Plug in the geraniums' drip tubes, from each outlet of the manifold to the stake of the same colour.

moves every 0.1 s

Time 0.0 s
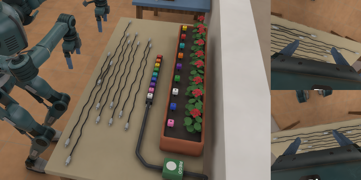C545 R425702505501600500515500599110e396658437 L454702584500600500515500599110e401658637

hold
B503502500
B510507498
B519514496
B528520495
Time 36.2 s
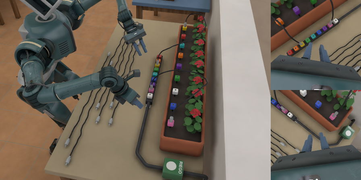C545 R502704432549586514561478424025e405682425 L511714536542582462416520450025e469661628

R481501513491493509497 L502493545516509506500
R483502512492494509500 L503494545517509506500
R484503512492494508500e501491502 L503497545517509506497
R485505511492494508500 L503498546517509506500
R484506511492494508500 L502499547517509505500e493496511
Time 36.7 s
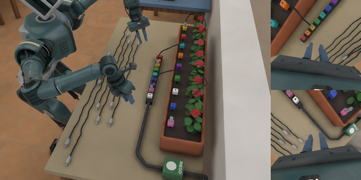C545 R493705439534594504572477435022e404678426 L513711560527595483407522471022e466661638

R485508510492495508500 L502502546517509505500
R485510510492495508500 L502504546517508506500
R485512509492494509500 L502507546517508506500
R485514508491493509500 L500509544517509505500
R484518508490492510500 L499513544517509505500
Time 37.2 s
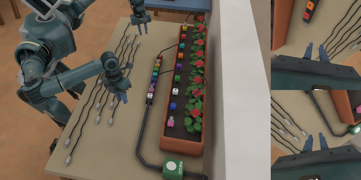C545 R485712444519598491583479448022e405677426 L513715585517598510402518494022e463661643

R483521507489492511500 L498517543517509506500e497502507
R483523505488492512500 L496520539516508506500
R484525504488492512500 L494522534515507505500
R484526503488492512500 L493524528514507504500
R485527502487491512500 L493525524513507504500
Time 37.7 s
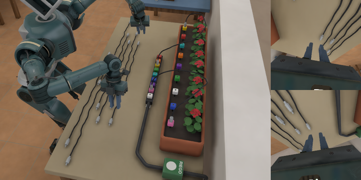C545 R476725446501596471593489465022e409678428 L510726604511593535401507512022e462663647

R486527500487491512500 L492526519512506505500
R486527499488492512500 L492526515511505504500
R487525499491493509500 L491525511508504503500
R490521499495496505500 L492521507504502501500
R494512499498498503500 L495513504
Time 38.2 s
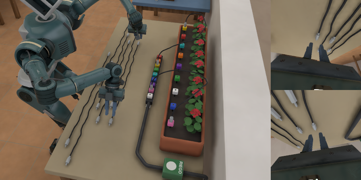C545 R470737446490589455597499477022e413682429 L506738610509588547402500519022e464667647

R498505500
R500500500500500500500
hold
R500502500 L500502500
R500511500 L500511500e502502498
R500521500 L500521500500501500500e504505497
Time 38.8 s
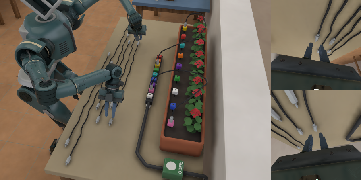C545 R470740446490588454597499477022e414683429 L506741610509588547402500519022e465668647

R500524500 L500523500
R500520500 L500520500e504512501
R500515500 L500515500e504515502
R501510500 L500509500e502511503
R500505500 L500505500
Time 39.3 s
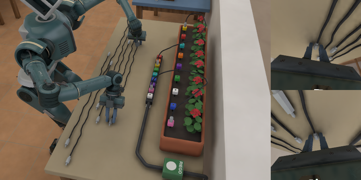C545 R470749446490588454597500477022e415686429 L506750610509588547402500520022e467674647

hold
hold
R500503500500500500478 L500502500500500501478
hold
L500502500500500500500
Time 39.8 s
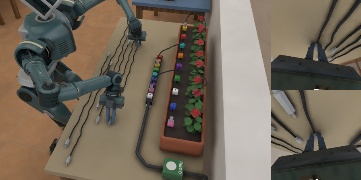C545 R470749446490588454597499477014e415686429 L506750610509588547402500520014e467674646

hold
R501500499 L500500500
R503488500503502497500 L500488498498499500500
R504473502505504495500e491488497 L501473495496498499500
R505463502508506492500 L503464492492496497500
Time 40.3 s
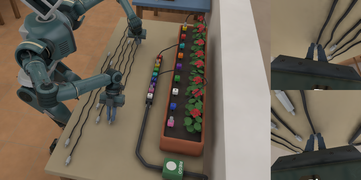C545 R471744446492590458597497474013e413684429 L506745609510589545402501518013e466672648

R507463501511507490500 L506465490489494496500
R511464500512508489500 L508465488488493496500
R513464498512509488500 L510466487488493496500
R516466496512509488500 L513468485488494496500
R518467495512508488500 L515469482488493496500
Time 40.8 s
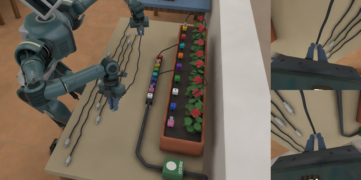C545 R476724445507597478590484458013e406680426 L511726603512596526401511506013e462668651

R520468495512508489500 L517471480487493495500
R522469494512509489500 L518473479487493495500e501491493
R524470493512509488500 L519474477487493495500
R525472491512508488500 L520475475487493495500
R525474491512508488500 L521478473487493495500
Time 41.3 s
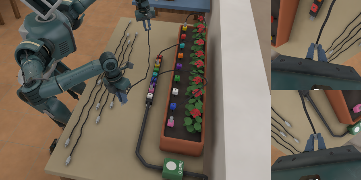C545 R488708442526597498578478441013e405678426 L521712591519598505402519489013e463664647

R527475491512509488500 L523479472486493495500
R528476490511509488500 L523480470486493495500
R529477490511508488500e507495504 L523481468486493495500
R529478490512508488500 L522482464485492495500
R529479491512508488500 L521483461484492494500
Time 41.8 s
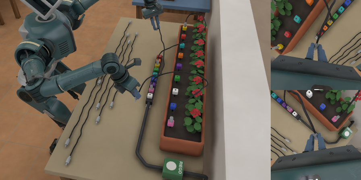C545 R503695437547587513562478425013e409676428 L533701574528594482407522470013e467663638

R528482493511508489500 L518485457484492494500
R526485495509507491500 L514489456484492494500
R523488498508506492500 L509491454484491494500e504498485
R521492500507505493500 L505495453484491494500
R518497503506504494500 L498500452484492494500
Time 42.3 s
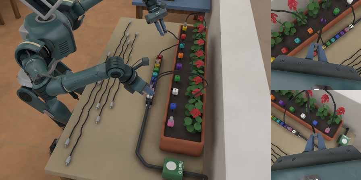C545 R516687434562576521549483415013e414677431 L539696549542582462416520449013e470663629

R517500506506504494500 L493506452484492494500
R516503509506505493500 L490512455484492495500
R516507511507505493500 L487517458484492495500
R519510511508505492500 L485523462484491495500
R523513512509506491500 L484529465484491495500
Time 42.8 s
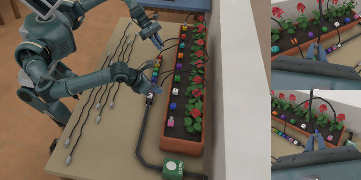C545 R526690439573564523540488409013e416681431 L534703526557564448427511432013e472665624

R526517511511507490500 L485535472484492495500
R527521511511508489500 L487539478485493495500
R526525508509507491500 L490539484489495496500
R522527504506504494500 L493537489494497498500e509531492
R517525500503502496500 L497531495
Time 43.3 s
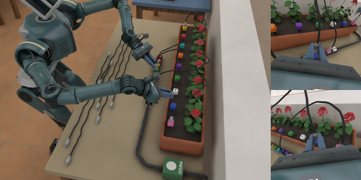C545 R539701443585548524528499404013e420690432 L527723515567547443435500424013e478680619

R511522499 L499525498
R506513500 L500514500
hold
hold
hold
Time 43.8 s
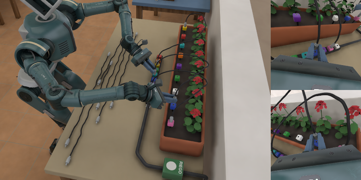C545 R543707443586546523527499404013e422693433 L527730514567547443435500424013e479685618

hold
R499504503 L499504497
R499509506 L498509495
R500511505 L499510496
R500508502 L500508498
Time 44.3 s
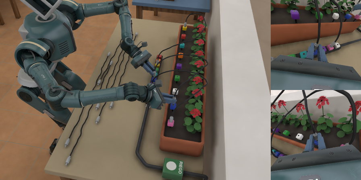C545 R542710445585546523527499404013e421694433 L526733513567547443435500424013e479687617

R500506500 L500506500
R500506499 L500507500
R500509500 L500510500501500500500e500501499
R499512500500500501500e499500499 L501512501
R500512500500500502500 L501511501501500501500
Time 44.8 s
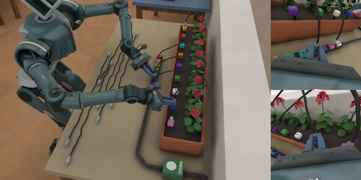C545 R543713445586545523527498404013e421695432 L526736512568546443435501424013e479689616

hold
hold
R500517500500500504500 L501515501502499502500
R500524500499500505500 L502522501503499503500
R500531500499499504500 L502527501
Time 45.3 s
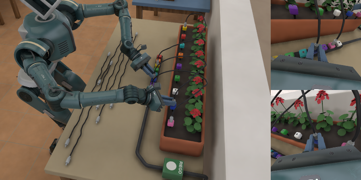C545 R542713445587544523526498403013e421695432 L526737512568546443435501424013e480690616

R500537500500499505500 L502530501502500503500
R500535500499499509500 L502530501504500505500
R500535500497499513500 L502530501507500509500
R500535500498499512500 L501530501507499508500
R500532500500499508500 L501528501504499505500
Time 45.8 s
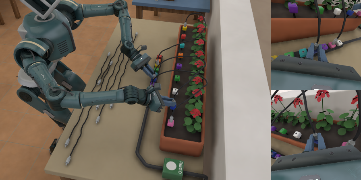C545 R543714445586545522526498403013e422696433 L526737512568546443435501424013e480691615

R500521500500499505500 L501518501503499504500
R500508500500499504500 L501507501502500503500e500495498
R500501500500499503500 L501500501502500502500e499490501
R500496500 L501495501501500501500e499489500
R499495500 L501494501e500493498
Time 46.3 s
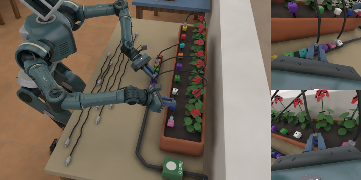C545 R543714445585546524527499404013e421696432 L526737512567547443435500424013e479689616

R499494500 Le500495501
hold
hold
R499497500500500499515 L501497501500499499515
R499500500 L501499501
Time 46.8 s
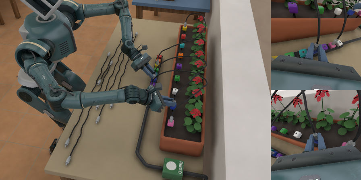C545 R543714445585547524527499404015e421695433 L526736512567547443435500424019e479688616

R499501500500500499500 L499504501
R498505500 L498503502
R487496499 L491492509
R475486498499499501500 L484481518
R469483500495496505500 L482478524502502501500
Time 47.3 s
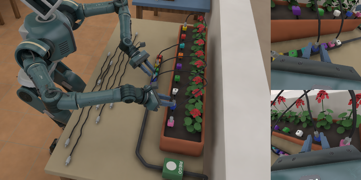C545 R537711445585547524527499404028e416694429 L523733516568547444436500423028e479686620

R470486504490493510500 L485480526506504502500
R471489508488491512500 L489480529510505503500e487464524
R471491510487490512500 L490480532512506504500e483459523
R471493511487491512500 L492482535514507505500
R471494513487491512497 L494483538515508506500
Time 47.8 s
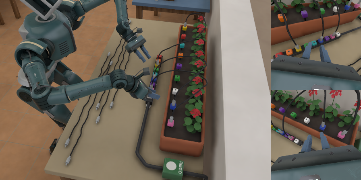C545 R521705449570567523543486411028e410686427 L517722533559561447428510431028e471668634

R472496515487491512500 L497484542516508506500
R474497515488491512500 L498486544516509506497
R476498516489492512500 L498487546517509506500
R477500515489492511500 L499489547517509506500
R479501514490493509500 L499491547517509506500
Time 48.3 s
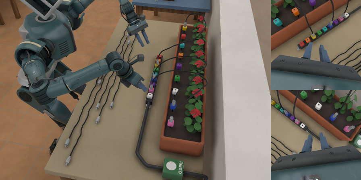C545 R507703457551585515560478423025e411679428 L516714557544581461417520448025e461661648

R481502514491493509497 L500494547517509506497
R482503514491494509500 L501495548517509506500e490498512
R483504513492494508500 L501497549517509506500e491498510
R483505512492494508500 L501498549517509506500e492499509
R483507512492494508500 L501500549517509506500
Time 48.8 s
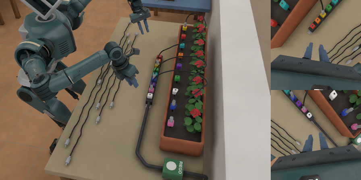C545 R497705464536593506572476435022e413676430 L516711583529594481407522469022e455661655

R484508511492494508500 L500502548517508506500
R484509510491494508500e505493505 L499505548517508506500
R483512510490493509500e506492506 L498507548517509505500
R482515510490493510500 L497510548517509505500
R481518509490492511500 L495513546517509506500
